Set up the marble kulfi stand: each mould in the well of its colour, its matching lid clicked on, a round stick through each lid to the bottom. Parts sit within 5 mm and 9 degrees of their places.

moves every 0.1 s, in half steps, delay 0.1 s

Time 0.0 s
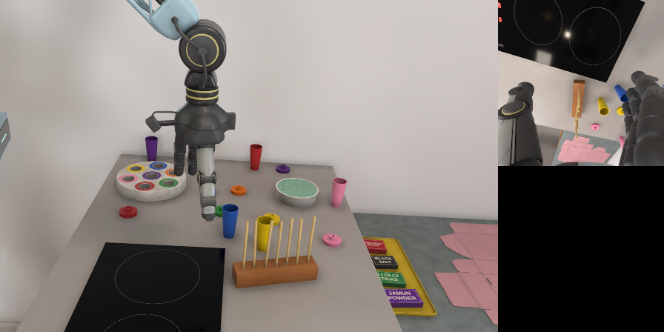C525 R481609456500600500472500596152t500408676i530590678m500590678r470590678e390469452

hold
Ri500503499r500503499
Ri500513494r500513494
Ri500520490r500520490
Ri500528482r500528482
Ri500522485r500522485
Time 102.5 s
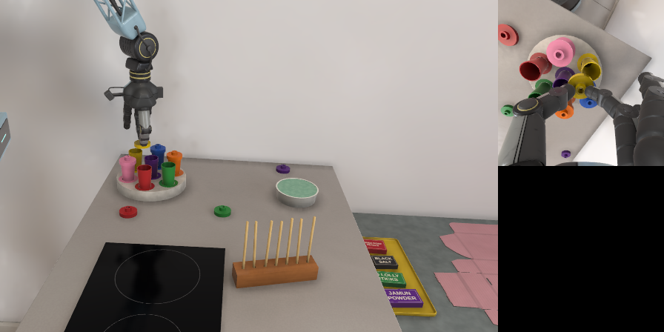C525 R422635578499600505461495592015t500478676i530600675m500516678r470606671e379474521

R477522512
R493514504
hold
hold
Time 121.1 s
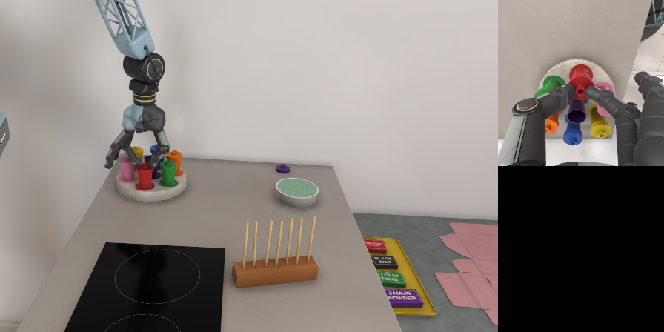C525 R432643552498600501400498499015t500479675i530595676m500517676r470595677e398476503

R499520498
R499512498e506506506
R500504500e501502504
R498500501
R500500500
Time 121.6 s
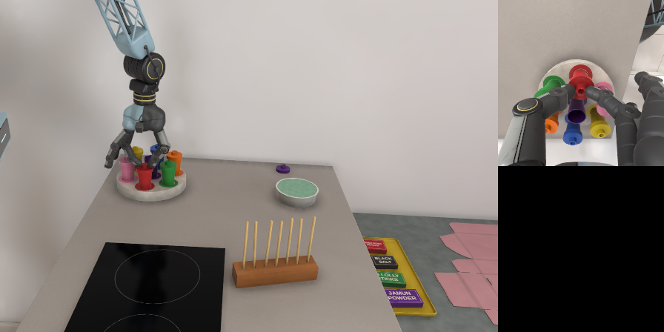C525 R432643552497600500400497499015t500479675i530595676m500517677r470595677e397476503

hold
hold
R500498500t500506498m500492497
Rt500502499m500497499
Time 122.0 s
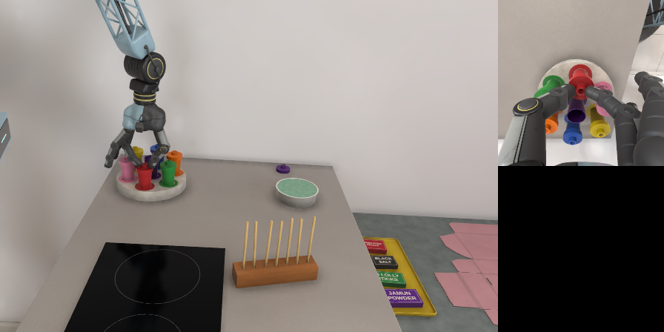C525 R432643552497600500400497499015t500479676i530595676m500517677r470595677e397476503

Rt500499500m500501500
hold
Rt500499500m500502500
R500498500t500498500
Rt500496500m500503500
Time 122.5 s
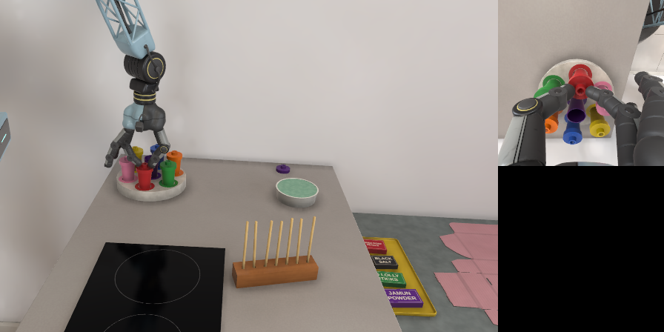C525 R432643552497600500400497499017t500478676i530595676m500518677r470595677e397476503

R499494498t500493500i500513493m500508501r500514493
R499488498t500492500i500520489m500510501r500519490
R503480501r500518489
R518472509503500501500i500514490r500512491
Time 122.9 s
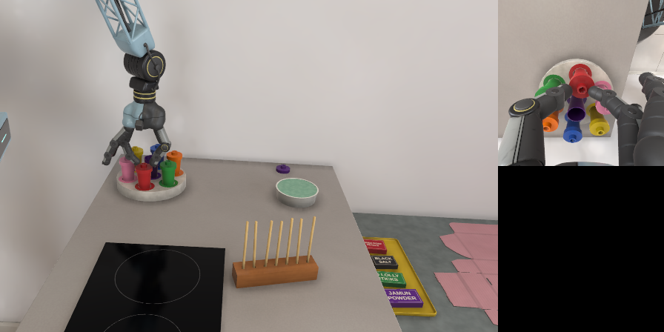C525 R432641552497600501400497499032t500471676i530609669m500526678r470609670e395474502

R535468518504502501500i500512491m500502500r500510492
R560478531507502502500i500510492r500511491
R581492543509502501500m500501500
R589504549509502501500
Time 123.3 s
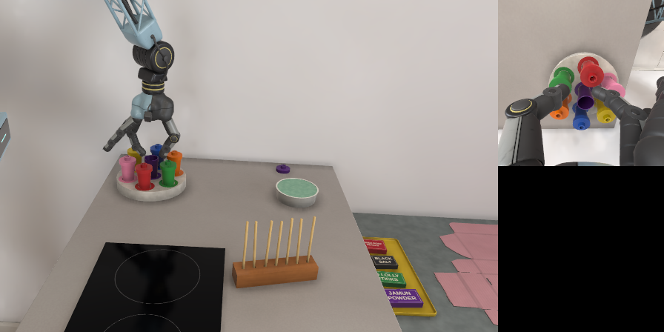C525 R442635557496600504400496500037t500469676i530623659m500529678r470622660e401477499

R591510548511502501500
R589512549511504501500e556544509
R591512548510504499500
R590512551510502499500
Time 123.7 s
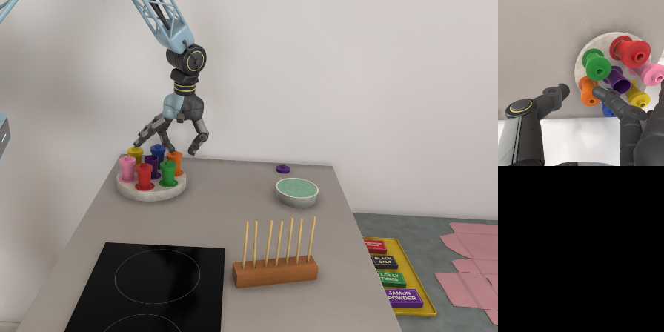C525 R462637568495599511400494502037t500468676i530624657m500529678r470624657e414487501

R589512549510502499500
R589512547512502498500
R589512549512502498500i500501500
R589512549510504499500
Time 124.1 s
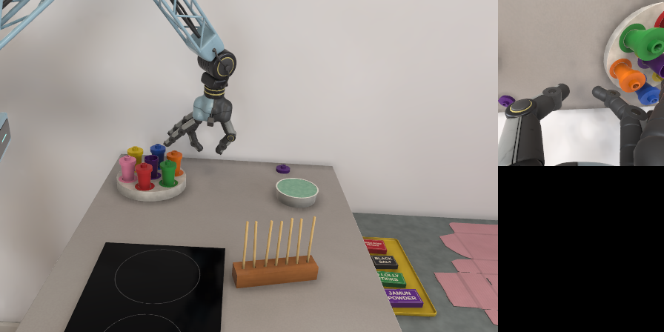C525 R482639579495598519400494503038t500468676i530624657m500529678r470624657e426499502

R589512549510504499500
R589512549512502498500e545564515
R589512549512502498500i500501499
R589512549510504499500
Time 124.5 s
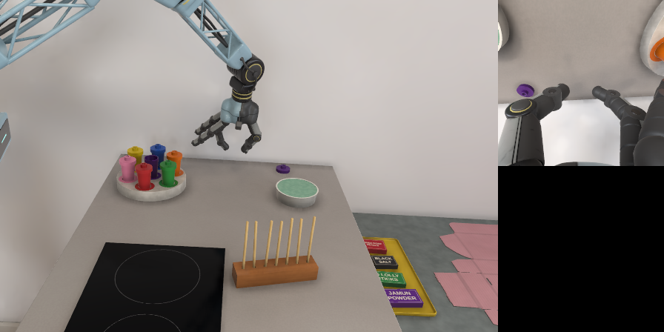C525 R502642590495596526400494504038t500468676i530623658m500529678r470624657e437514505

R589514549510504499500
R589514549512502498500
R588516549511502496500
R580522546510504497500
